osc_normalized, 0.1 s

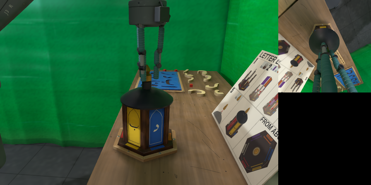R 401 -354 222, -3 -1 -100, -19 98 0, 36. Base. Camera -200 -404 383, 93 11 -34, 12 -99 0

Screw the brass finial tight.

[0.000, 0.000, 0.000, 0.001, 0.000, 0.345, 0.44, 0.000, 0.000, 0.000]
